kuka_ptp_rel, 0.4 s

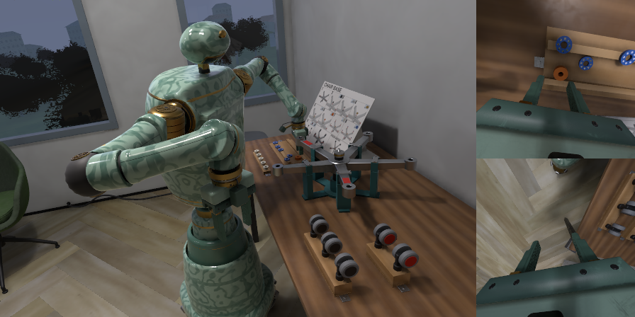R joints 85 89 -67 118 -128 122 -169, 370 -442 300, 0 0 -100, 42 91 0, 63. L joints 59 101 -98 117 85 -52 66, 242 504 57, 1 0 -100, -50 87 0, 46. Torso joints 300. Base. Camera 684 -954 737, -44 80 -41, 90 42 -13

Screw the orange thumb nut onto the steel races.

L: PTP_REL {A1 -0.34, A2 -0.95, A3 -0.34, A4 -0.88, A5 -0.37, A6 0.67, A7 0.16}
